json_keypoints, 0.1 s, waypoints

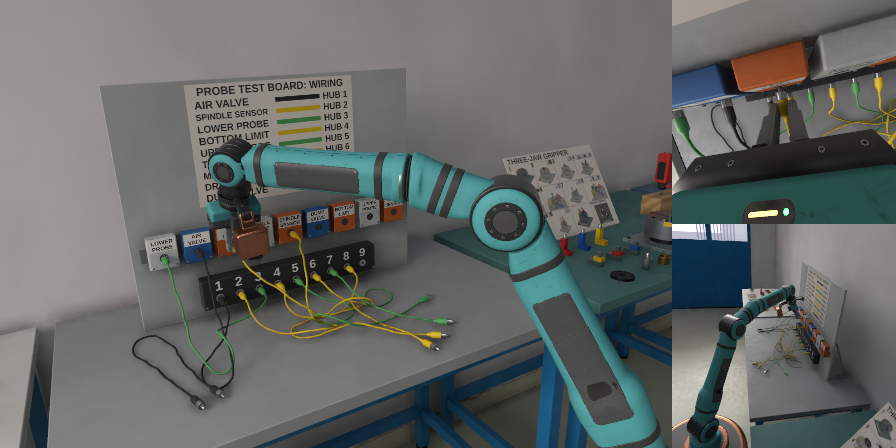R 904 244 194, 34 -16 -93, -42 -91 0, 13. Base. Camera 12 948 582, 61 -74 -30, -78 -62 -5
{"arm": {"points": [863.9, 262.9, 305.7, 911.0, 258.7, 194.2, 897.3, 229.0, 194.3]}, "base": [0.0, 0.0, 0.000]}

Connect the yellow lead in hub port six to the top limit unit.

{"arm": {"points": [873.9, 258.3, 305.5, 919.1, 247.9, 194.3, 910.7, 229.7, 194.4]}, "base": [0.1, 0.0, -0.001]}
